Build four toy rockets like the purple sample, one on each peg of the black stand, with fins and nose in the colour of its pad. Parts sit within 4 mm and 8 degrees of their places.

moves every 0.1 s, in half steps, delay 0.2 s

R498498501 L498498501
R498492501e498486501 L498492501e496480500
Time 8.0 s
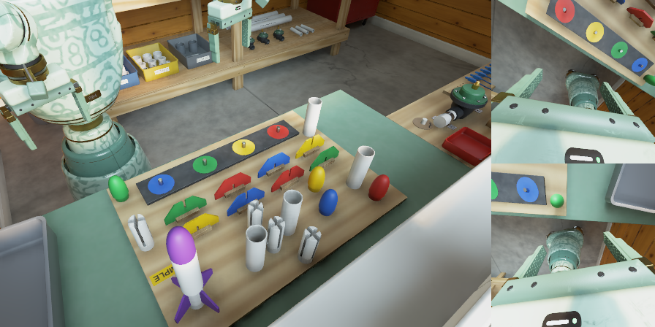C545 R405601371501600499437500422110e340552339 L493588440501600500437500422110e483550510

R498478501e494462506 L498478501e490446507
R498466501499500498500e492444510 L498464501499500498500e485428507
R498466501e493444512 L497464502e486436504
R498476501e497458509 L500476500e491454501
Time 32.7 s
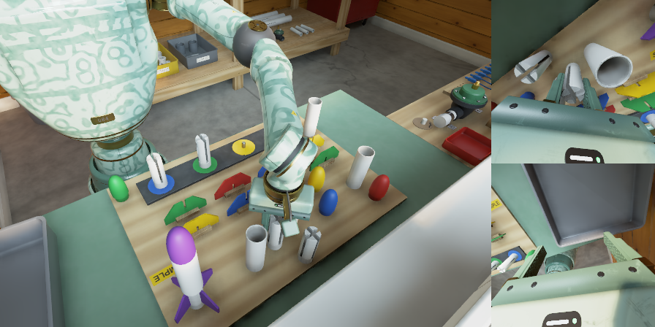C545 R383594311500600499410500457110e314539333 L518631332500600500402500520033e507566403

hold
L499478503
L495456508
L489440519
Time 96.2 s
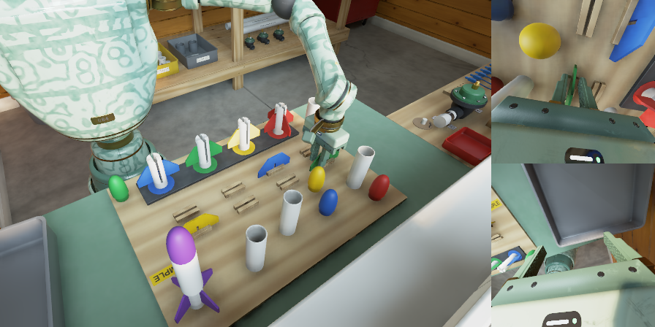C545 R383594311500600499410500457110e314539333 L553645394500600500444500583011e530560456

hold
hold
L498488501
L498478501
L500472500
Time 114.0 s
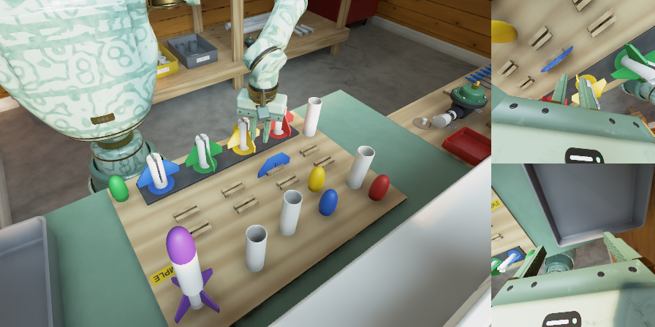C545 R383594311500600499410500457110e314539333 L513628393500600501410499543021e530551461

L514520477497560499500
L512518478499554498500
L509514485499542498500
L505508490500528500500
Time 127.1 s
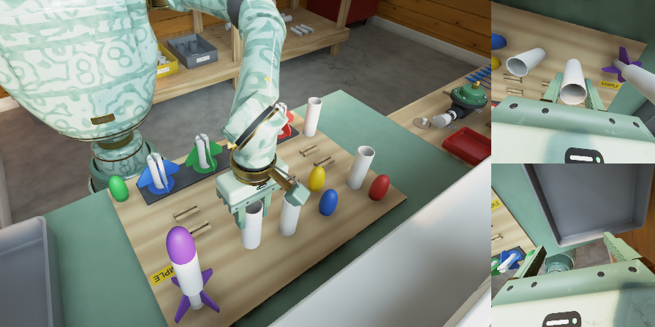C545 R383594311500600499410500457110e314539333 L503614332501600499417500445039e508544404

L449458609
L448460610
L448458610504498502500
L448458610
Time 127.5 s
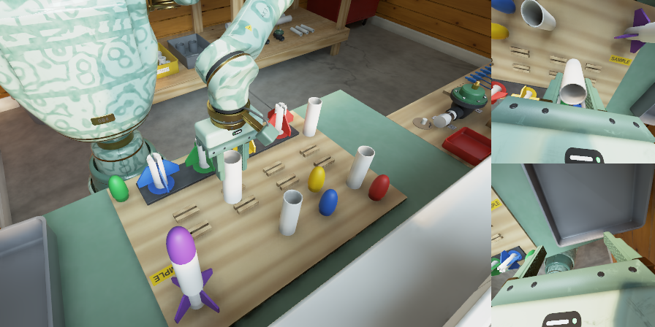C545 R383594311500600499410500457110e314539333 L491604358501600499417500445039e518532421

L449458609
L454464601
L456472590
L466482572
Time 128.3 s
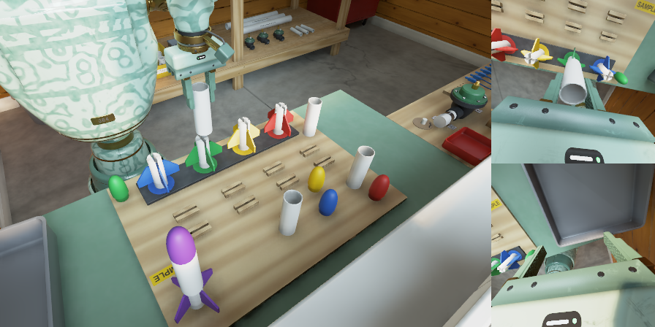C545 R383594311500600499410500457110e314539333 L477594390500600500417500444039e523524444

hold
L494516509
L489532517
L488538518499500498500
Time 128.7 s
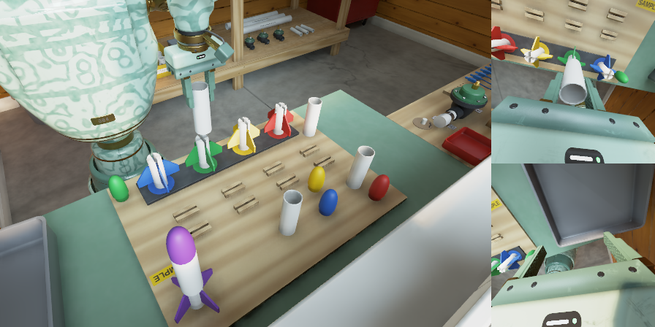C545 R383594311500600499410500457110e314539333 L477596391500600500417500444039e524525444

L489536517
L493526512
L498518504
L500514500
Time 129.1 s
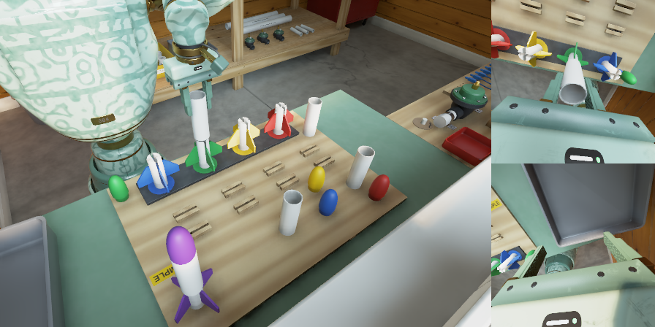C545 R383594311500600499410500457110e314539333 L475603394501600499417500444039e525528443

L500514500
L499516503
L501518502
L500518500
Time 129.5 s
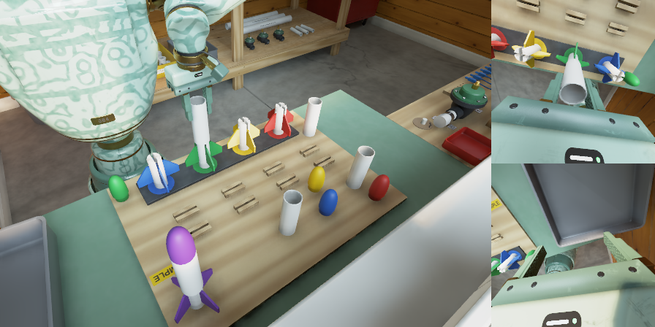C545 R383594311500600499410500457110e314539333 L475607394501600500417500444039e525530442

L500516500
L498510501
hold
hold
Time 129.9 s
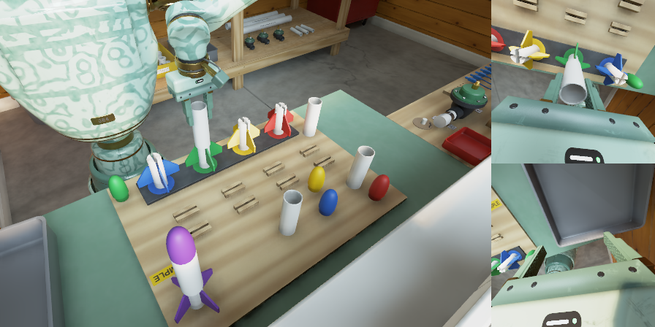C545 R383594311500600499410500457110e314539333 L475609394501600499417500444039e525531440

hold
L501506502500500500518
hold
hold
hold
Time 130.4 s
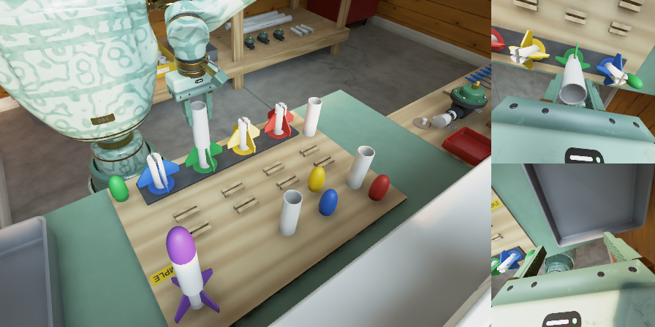C545 R383594311500600499410500457110e314539333 L475610394501600499417501444057e525532440

L498486501
L498466501
L500444500
L502426499
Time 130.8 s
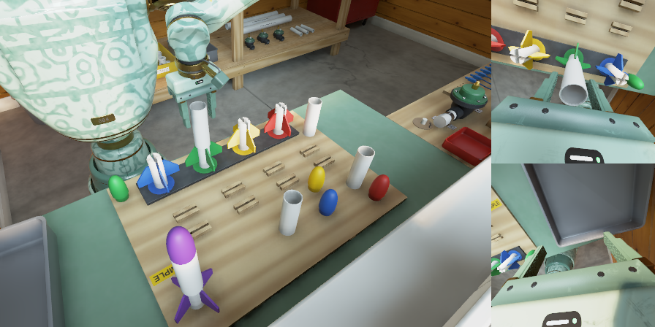C545 R383594311500600499410500457110e314539333 L475608394501600499417501444057e525530441

L509432499
L522456498
L544482495501500502500
L569506493
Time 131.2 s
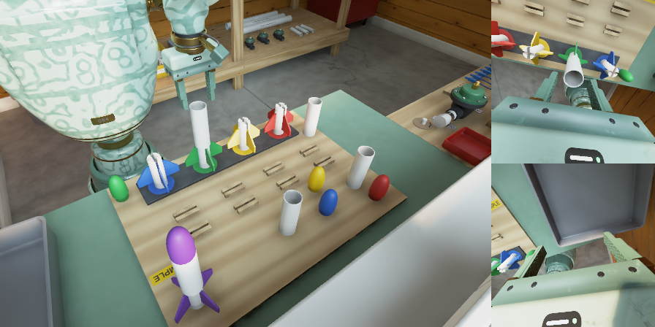C545 R383594311500600499410500457110e314539333 L476594394501600499417501444057e524524447

L593520490
L613528486
L623532484
L627532487
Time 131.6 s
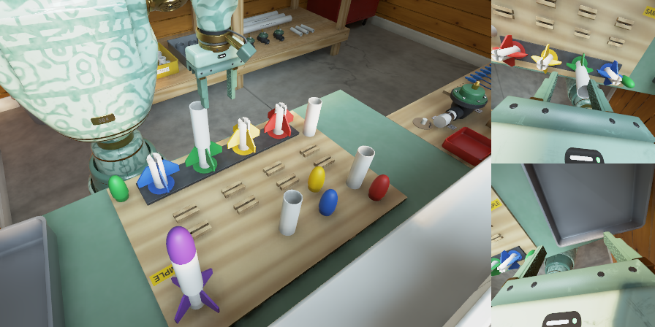C545 R383594311500600499410500457110e314539333 L493596391500600500417499444057e527533456

L627532487
L629532486
L629532486
L629532486
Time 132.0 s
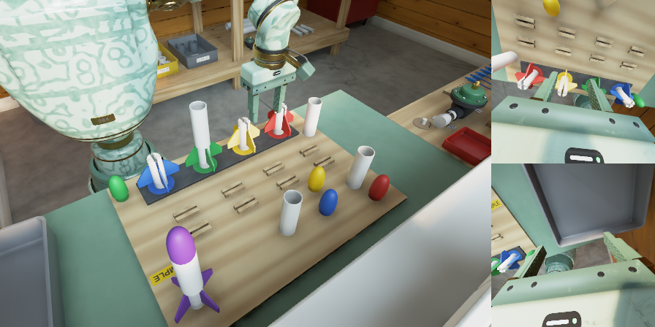C545 R383594311500600499410500457110e314539333 L521603388499600500417499444057e529540459

L628532484
L628530484
L623528484
L614528485
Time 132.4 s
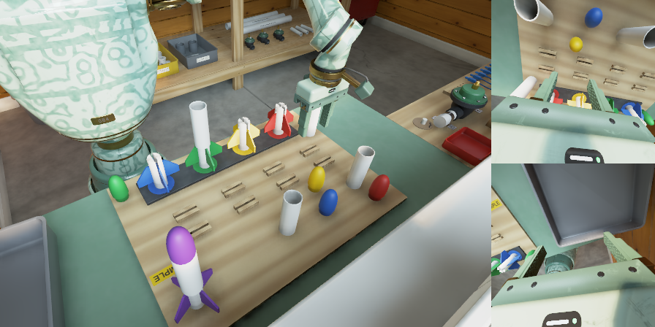C545 R383594311500600499410500457110e314539333 L549610384499600500417499444057e529544451

L597522487500500496500
L572516489
L543510493
L518504495
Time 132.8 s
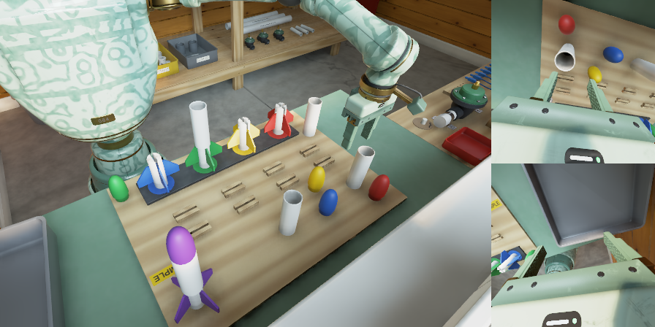C545 R383594311500600499410500457110e314539333 L572616381499600500417499444057e527550435

hold
hold
hold
hold
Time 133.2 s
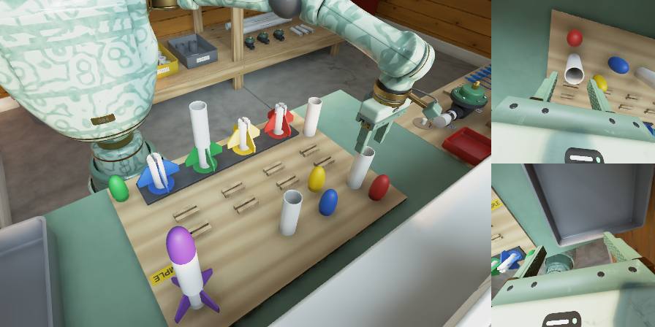C545 R383594311500600499410500457110e314539333 L575617380500600500417500444057e526551432

L499518498
L498536497
L499548498
L500552500
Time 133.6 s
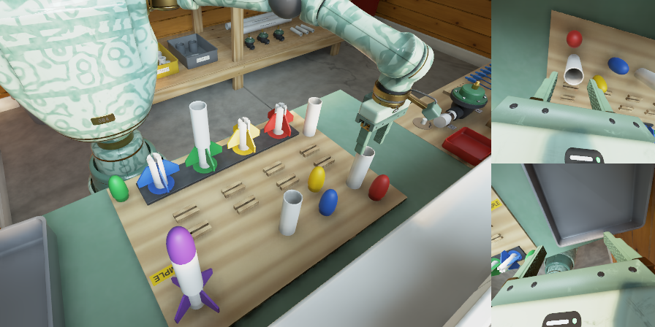C545 R383594311500600499410500457110e314539333 L575619379500600500417500444057e526553431

L498544501
L498530501
L500514500500502500500
hold
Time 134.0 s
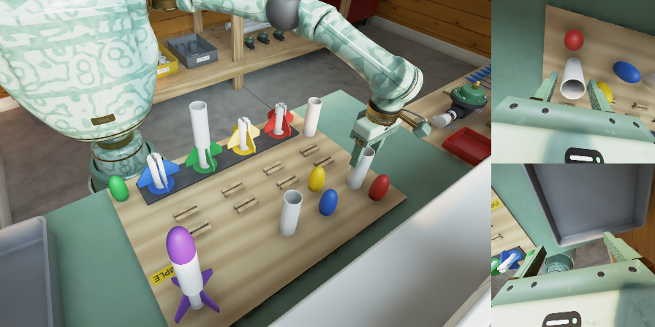C545 R383594311500600499410500457110e314539333 L575630379500600500417500444057e525559429

hold
hold
L498498501500500500460
L498498501500500500460
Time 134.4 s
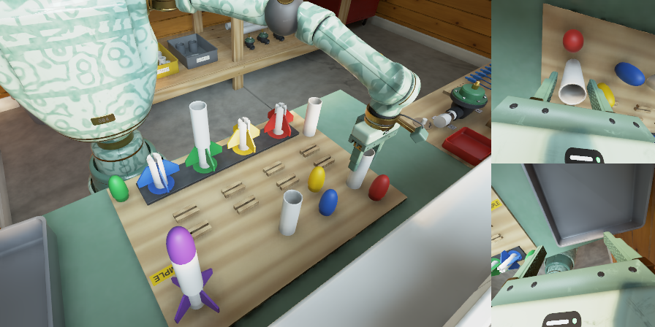C545 R383594311500600499410500457110e314539333 L575631379500600500417500445057e524559428

L501500502500500500460
L500500500500500500490
L498494501500500500490
L498484501500500500490
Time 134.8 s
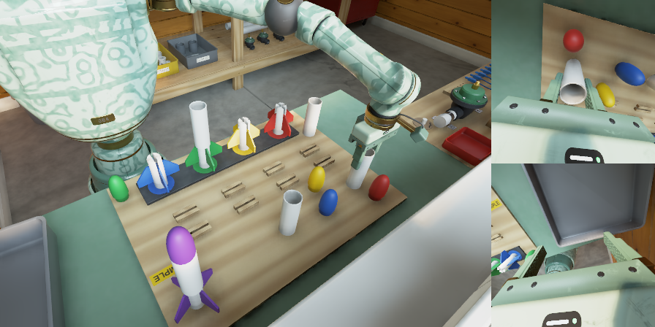C545 R383594311500600499410500457110e314539333 L575631379500600500417500445039e524559428

L501474502
L500468500e500476504
L498474501
L498488501
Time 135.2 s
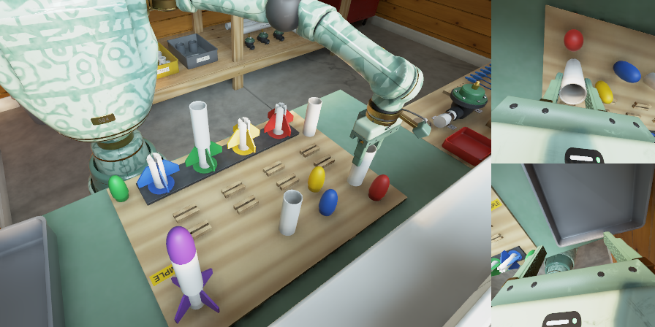C545 R383594311500600499410500457110e314539333 L575626379500600500417500445039e525556429

hold
hold
L497478502
L491458508
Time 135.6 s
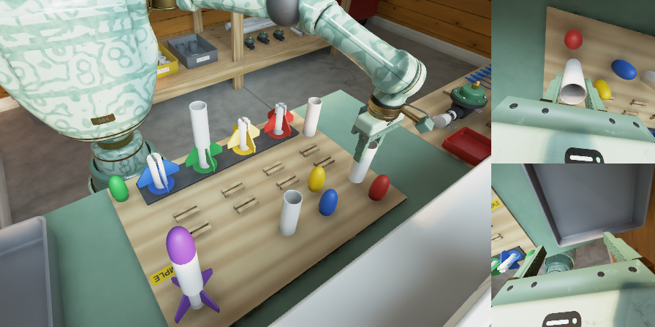C545 R383594311500600499410500457110e314539333 L575625379500600500417500445039e525555429

L476450525
L459454543
L439454564
L424452578
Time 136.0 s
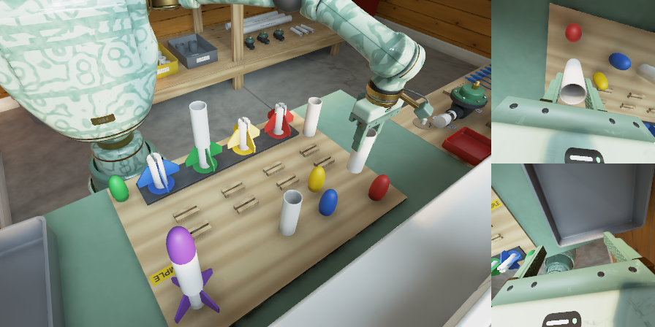C545 R383594311500600499410500457110e314539333 L570615384501600500417501445039e529548443

L415448586
L412448588500500504500
L413450587
L415450586
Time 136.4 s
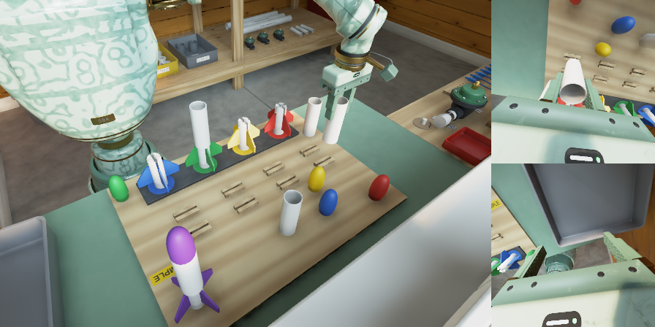C545 R383594311500600499410500457110e314539333 L553604402501600499417500445039e528547471

L417454582
L427464576
L444480560
L459492543e480526532
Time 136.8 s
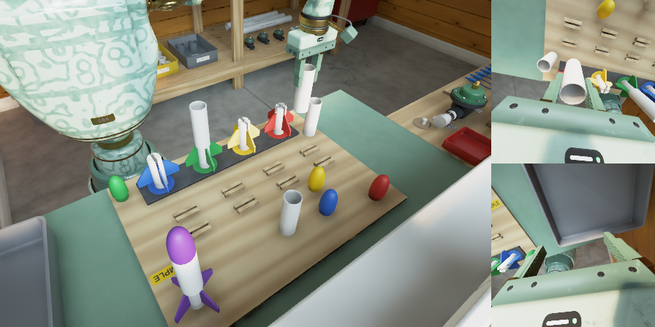C545 R383594311500600499410500457110e314539333 L536594420501600499417500445039e522556491

L478498524e490516514
hold
hold
L500500500
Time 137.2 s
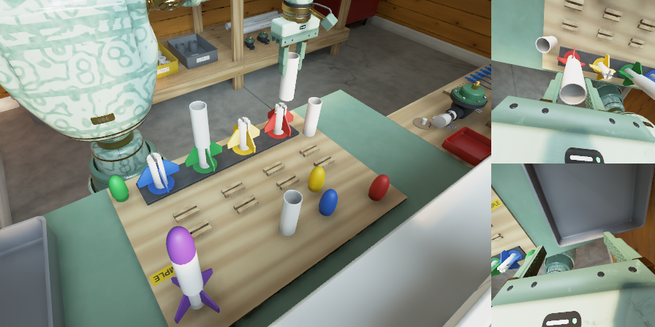C545 R383594311500600499410500457110e314539333 L531594426500600500417500445039e520560495

hold
hold
L494516509
L490534518
L490538521
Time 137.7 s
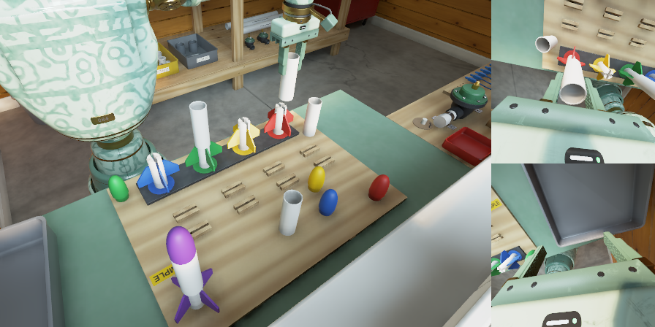C545 R383594311500600499410500457110e314539333 L531595427500600500417500445039e519561496

L490534518
L493526512
L498518504
L500514500e499510498
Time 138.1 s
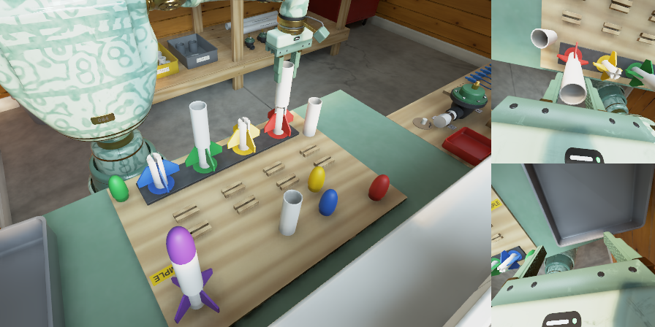C545 R383594311500600499410500457110e314539333 L529603431500600500417500445039e516565500

L500514500e499510498
L498516501e497508499
L498520501e497506502
L498518501e497508502
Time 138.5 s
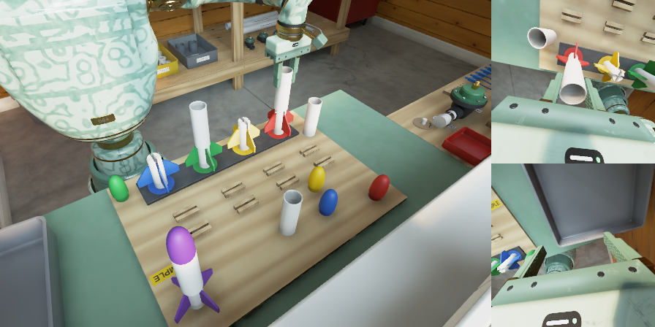C545 R383594311500600499410500457110e314539333 L529606430500600500417500445039e515567500

L500516500e497510502
L500508500
hold
L501506502
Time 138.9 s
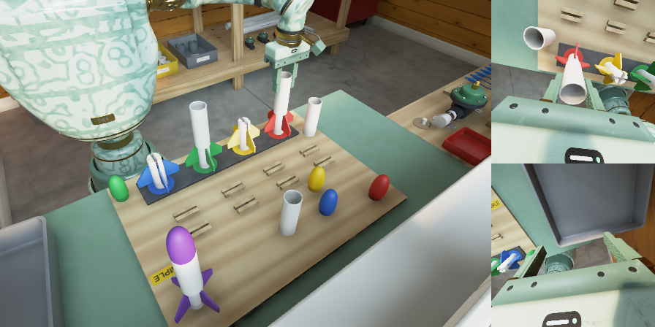C545 R383594311500600499410500457110e314539333 L529609430501600500417500445039e515568501

hold
L499506503500500500518
hold
hold
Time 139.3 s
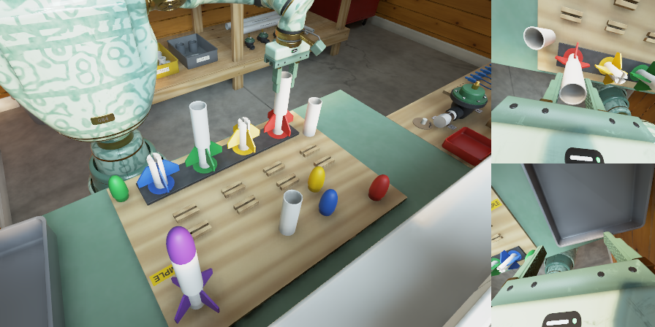C545 R383594311500600499410500457110e314539333 L529609430501600500417500445039e515568501

hold
hold
hold
L500494500
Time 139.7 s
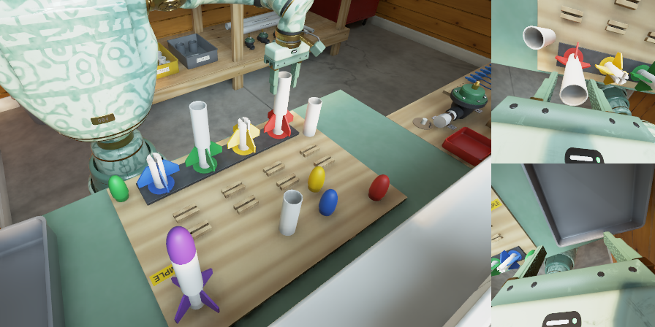C545 R383594311500600499410500457110e314539333 L529610431500600500417500445057e515568501

L500476500
L500456500
L500436500
L504426500
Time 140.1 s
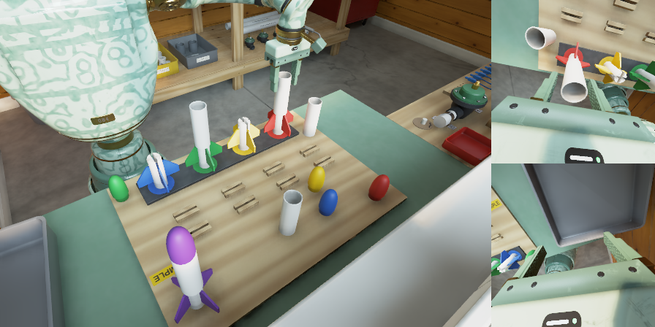C545 R383594311500600499410500457110e314539333 L529605431500600500417500445057e515566500

L517442501
L534466502
L557490503
L571510506
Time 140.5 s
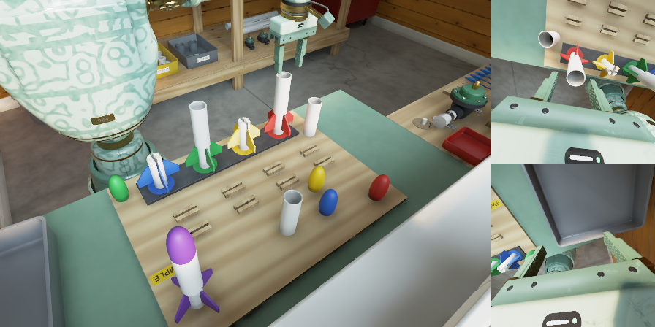C545 R383594311500600499410500457110e314539333 L533593431500600500417500445057e518561498

L564534506
L551554505
L543576503
L535588503e497518499
